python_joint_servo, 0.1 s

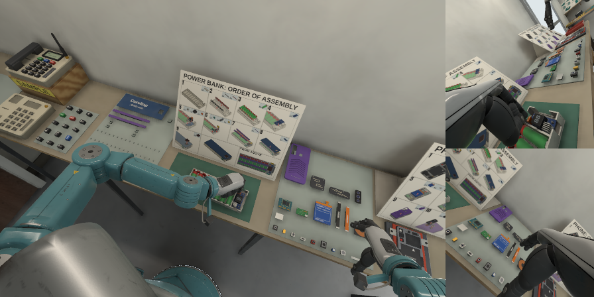R joints 8 59 36 130 67 -100 19, 400 -430 1007, 0 0 -100, 100 0 0, 96, tips 15 -12 123, 21 106 124, 4 106 125. L joints 80 20 -89 113 23 -59 69, 481 -91 906, 20 -28 -94, -74 58 -33, 0, tips 21 -44 80, 18 -48 125, 6 -43 74. Torso joints 252. Base. Camera 202 -95 1620, 50 13 -86, 33 -94 5
right.servo_j([0.141, 1.035, 0.633, 2.264, 1.177, -1.739, 0.327])
right.gripper.move(0.096)
right.move_thumb(0.015, -0.012, 0.123)
right.move_index(0.021, 0.106, 0.124)
right.move_middle(0.004, 0.106, 0.125)
left.servo_j([1.404, 0.341, -1.547, 1.968, 0.403, -1.024, 1.201])
left.gripper.move(0.000)
left.move_thumb(0.021, -0.044, 0.080)
left.move_index(0.018, -0.048, 0.125)
left.move_middle(0.006, -0.043, 0.074)
torso.move(0.252)
base.move(0.000, 0.000, 0.000)

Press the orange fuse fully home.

left.servo_j([1.380, 0.344, -1.555, 1.961, 0.376, -1.012, 1.203])
left.move_index(0.017, -0.048, 0.124)
